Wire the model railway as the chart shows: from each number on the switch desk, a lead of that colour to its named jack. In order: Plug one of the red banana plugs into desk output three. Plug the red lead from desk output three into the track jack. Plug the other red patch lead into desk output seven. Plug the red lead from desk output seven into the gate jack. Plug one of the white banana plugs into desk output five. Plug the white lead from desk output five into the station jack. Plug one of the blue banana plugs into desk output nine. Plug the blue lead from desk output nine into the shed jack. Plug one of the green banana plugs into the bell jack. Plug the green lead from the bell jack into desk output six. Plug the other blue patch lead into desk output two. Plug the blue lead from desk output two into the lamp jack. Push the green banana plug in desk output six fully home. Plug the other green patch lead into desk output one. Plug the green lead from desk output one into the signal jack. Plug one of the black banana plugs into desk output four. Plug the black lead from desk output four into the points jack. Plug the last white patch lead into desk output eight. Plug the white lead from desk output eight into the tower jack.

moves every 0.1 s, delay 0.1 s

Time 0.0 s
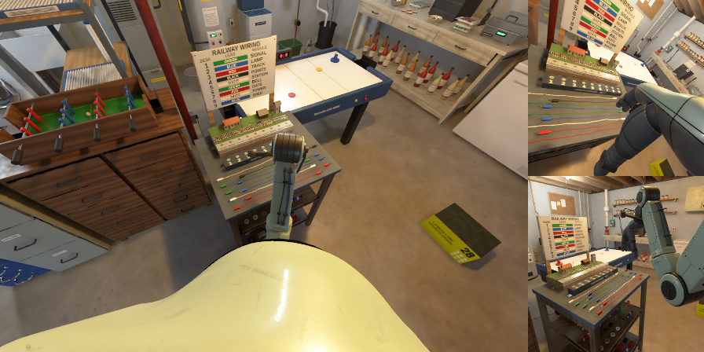C555 R516647363500600500520500598115t519487648i527625649m505626650r484626645e508658282

hold
B500500499
B501500495
B503500490
B505500486
B506500482
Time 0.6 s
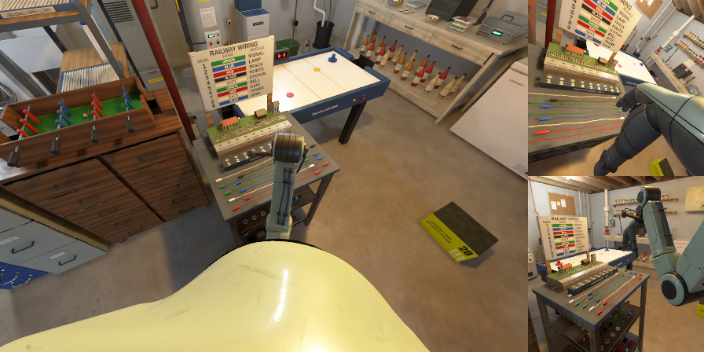C555 R516646363500600500520500598115t519487648i527625649m505626650r484626645e508658283

B506500477
R501500500 B508500472
B510500468
B511500464
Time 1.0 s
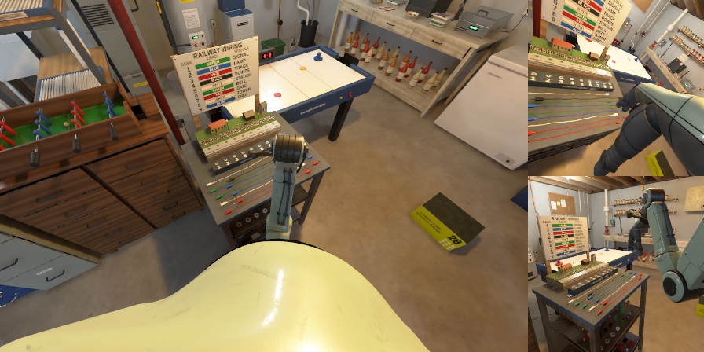C555 R517647363500600500520500598115t519487648i527625649m505626650r484626645e508658282

B511500461
B512499457
B514499453
B515499451
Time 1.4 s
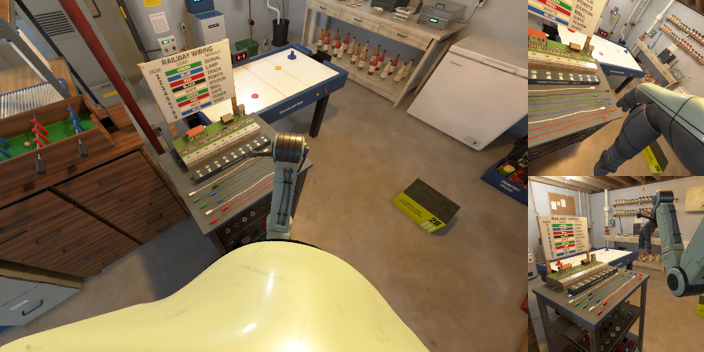C555 R517647363500600500521500598115t519487648i527625649m505626650r484626645e508658282

R501500500 B516499448
B517499444
B517499441
B518499439
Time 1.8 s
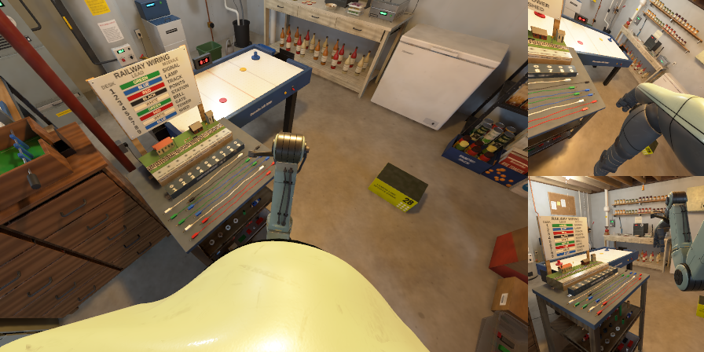C555 R517646363500600500521500598115t519487648i527625649m505626650r484626645e508658282

B519499437
B519499436
B520499434
B520499433
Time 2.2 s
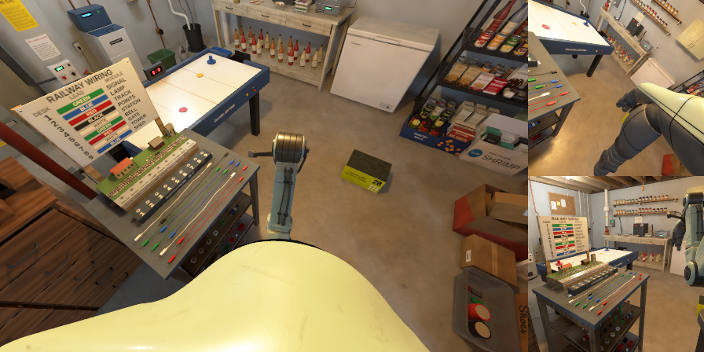C555 R517646363500600500520500598115t519487648i527625649m505626650r484626645e508658282

R501500500 B520499432
B520498431
B521498430
B521498432
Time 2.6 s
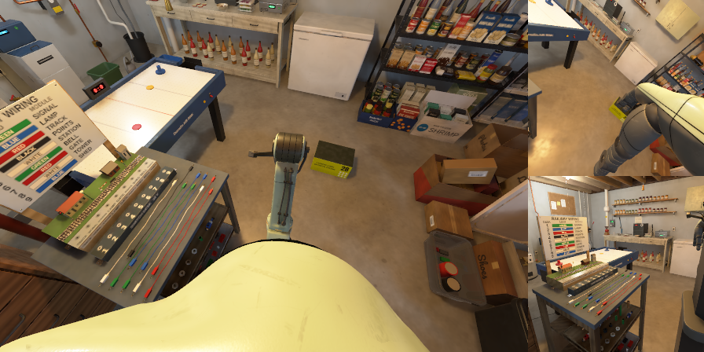C555 R517647363500600500520500598115t519487648i527625649m505626650r484626645e508658282

B521498433
B520498433
B520498434
B520498435
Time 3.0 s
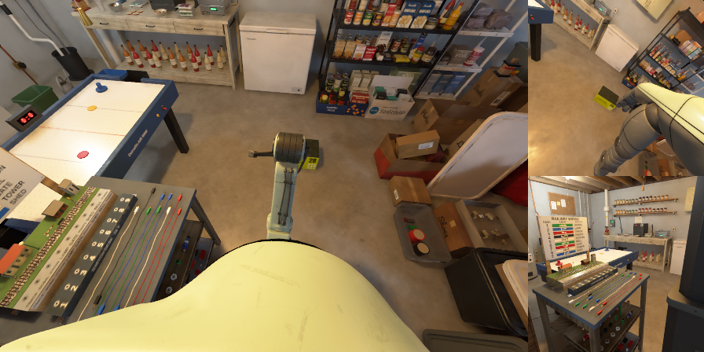C555 R517647363500600500520500598115t519487648i527625649m505626650r484626645e508658282

B519498437
B518498438
B518498440
B517499443
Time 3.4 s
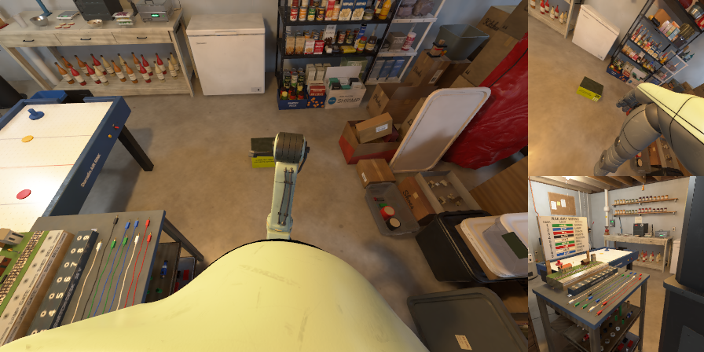C555 R517647363500600500520500598115t519487648i527625649m505626650r484626645e508658282

B516499446
B516499447
B515499449
B514499453
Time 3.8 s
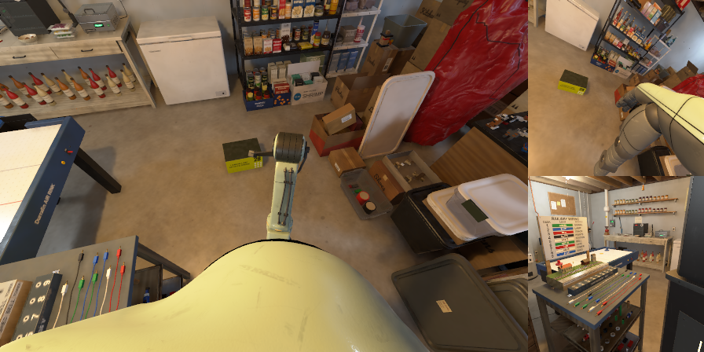C555 R517646363500600500520500598115t519487648i527625649m505626650r484626645e508658282

R499500500 B512499457
B511499461
B510499464
B509499468
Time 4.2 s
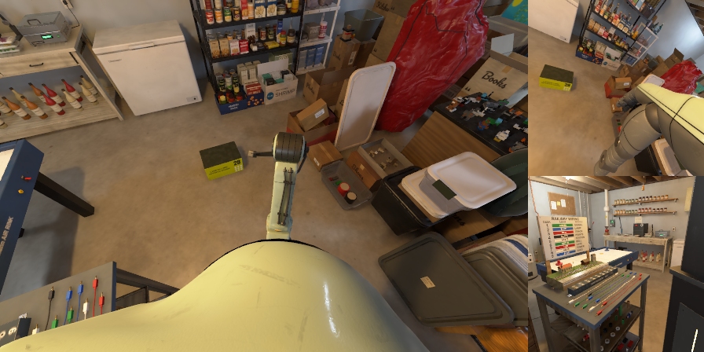C555 R516647363500600500520500598115t519487648i527625649m505626650r484626645e509658282

B508499473
B507499477
B506499481
B504499485
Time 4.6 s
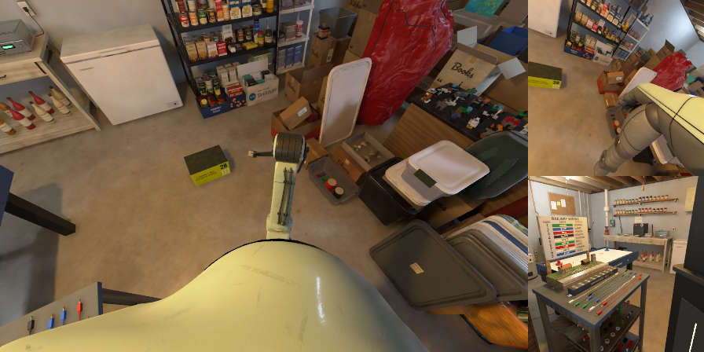C555 R516647363500600500520500598115t519487648i527625649m505626650r484626645e508658282

R499500500 B502499490
B501499494
R499499499 B501499498
B501499503
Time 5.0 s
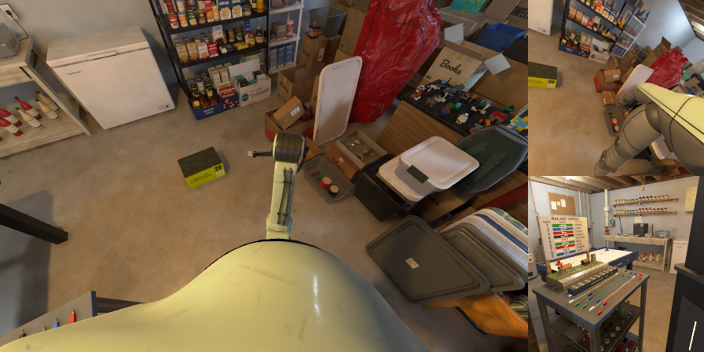C555 R516647363500600500520500598115t519487648i527625649m505626650r484626645e508658282

B502499507
B503499512
B504499517
B505499521
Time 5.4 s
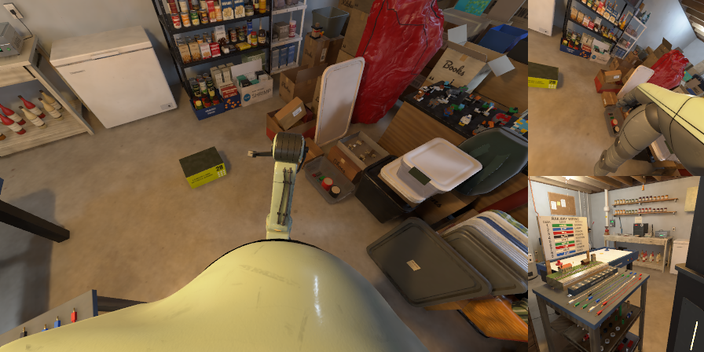C555 R516646363500600500520500598115t519487648i527625649m505626650r484626645e507658283

B506499524
B507499528
B508499532
R499500500 B509500536
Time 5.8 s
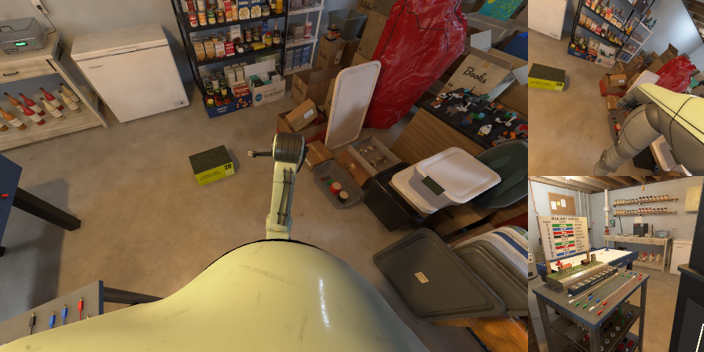C555 R516646363500600500520500598115t519487648i527625649m505626650r484626645e508658282

B510500540
B511500544
B512500547
B512500551
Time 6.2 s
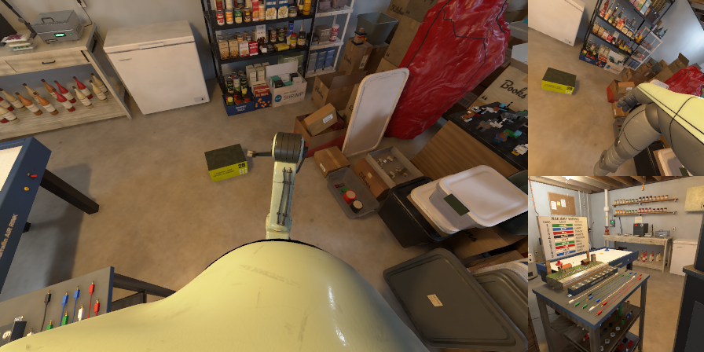C555 R516646363500600500520500598115t519487648i527625649m505626650r484626645e508658282

B513500555
R499500500 B514500557
B515500561
B516500564
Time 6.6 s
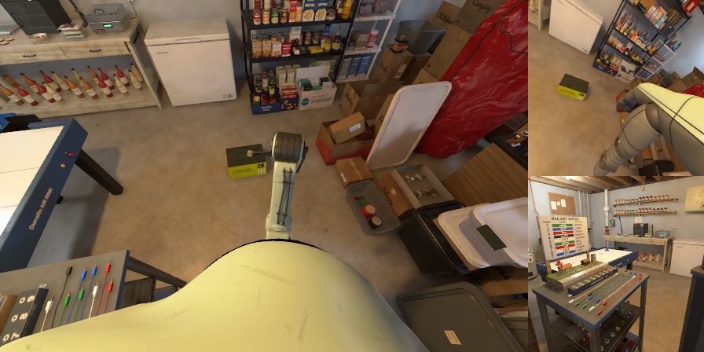C555 R516646363500600500520500598115t519487648i527625649m505626650r484626645e507658282

B516501566
B517501569
B517501570
B518501573
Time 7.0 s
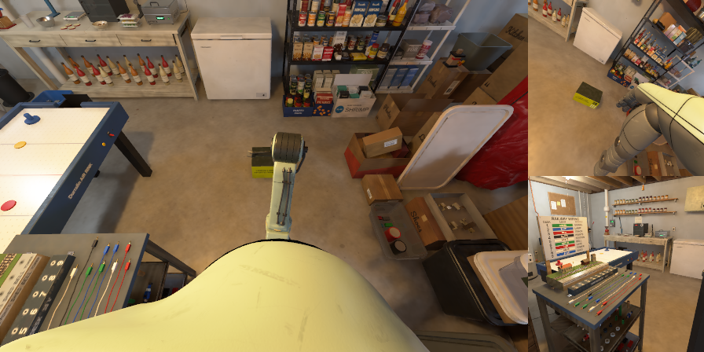C555 R516646363500600500520500598115t519487648i527625649m505626650r484626645e507658282

B518501574
B519501575
B519501576
B519502577
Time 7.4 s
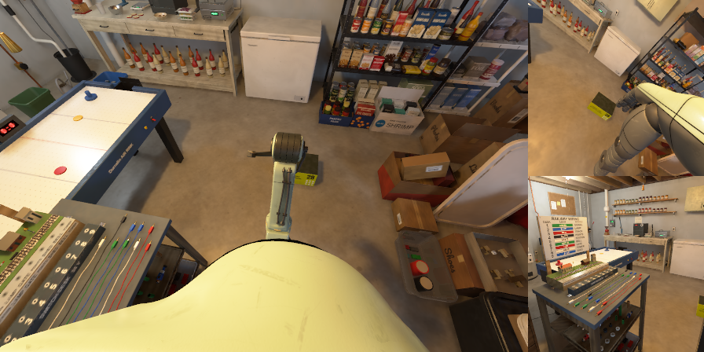C555 R516646363500600500520500598115t519487648i527625649m505626650r484626645e507658282

R499500500 B519502578
R499500500 B519502577
B519502576
B519502575
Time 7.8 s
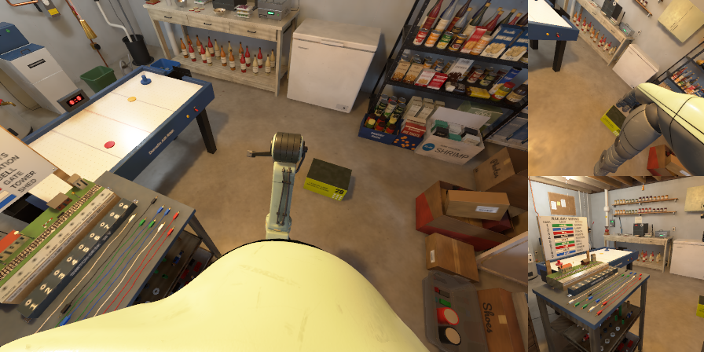C555 R516647363500600500520500598115t519487648i527625649m505626650r484626645e507658282

B519502575
B519502574
B519502572
B518502571
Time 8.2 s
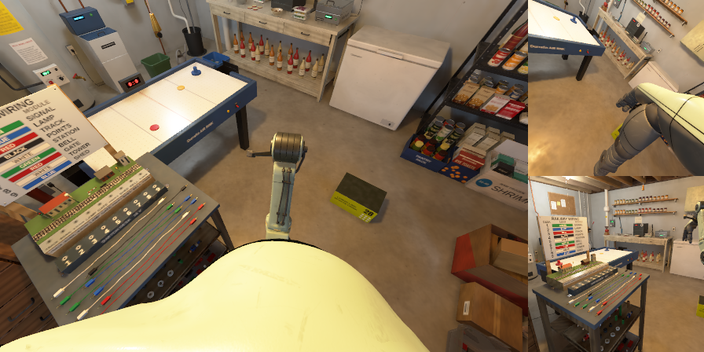C555 R516647363500600500520500598115t519487648i527625649m505626650r484626645e507658282

B518502569
B518502567
B517502564
B516502562
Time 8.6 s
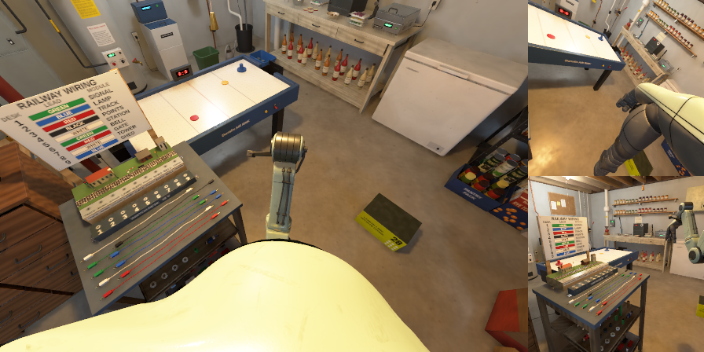C555 R516647363500600500520500598115t519487648i527625649m505626650r484626645e507658282

B516502560
B515502557
B514502554
B514502551
